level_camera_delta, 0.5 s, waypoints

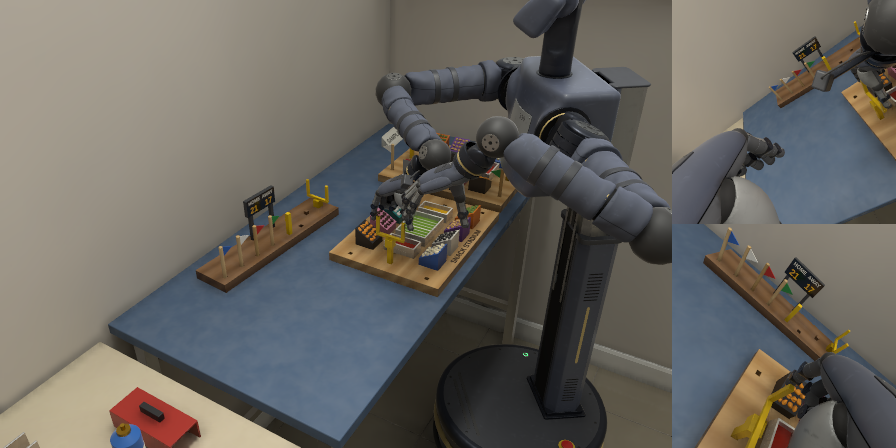R 111 821 1339, 1 100 -1, -84 2 54, 62, tips 15 -6 125, 15 98 126, 7 44 71, -10 40 62, -22 40 55. L 181 653 1077, 0 100 0, 89 0 -45, 96, tips 15 9 124, 21 -103 125, 4 -103 125, -12 -104 122, -27 -99 105. Base. Camera 976, -2 53 85, 100 3 0

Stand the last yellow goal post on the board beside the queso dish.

R500479500500500500501t500500500i500501499m500499503r500500504l501500503 Lt500500500i500500500m500500500r500500500l500497498 B500500500
